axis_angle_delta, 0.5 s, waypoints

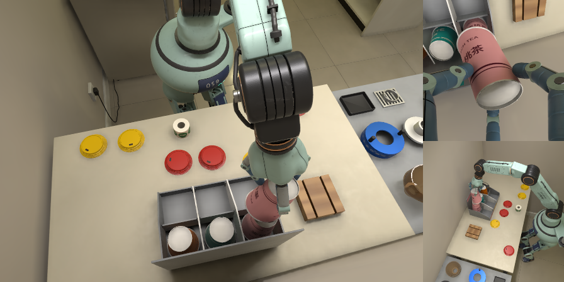R 574 -221 337, 25 10 -96, 86 43 27, 57, tips 0 -37 146, 31 17 146, -33 18 146. Base. Camera 637 -426 823, -39 28 -88, 58 82 0

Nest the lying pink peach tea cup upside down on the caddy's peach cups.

position: -0.1 0.1 -0.2; rotation: 0.00 -0.08 -1.00 21.0; gripper: 4.2; thumb: 0.0 0.5 -0.1; index: -0.4 -0.3 -0.1; middle: 0.4 -0.3 -0.1
base: 0.0 0.0 0.0
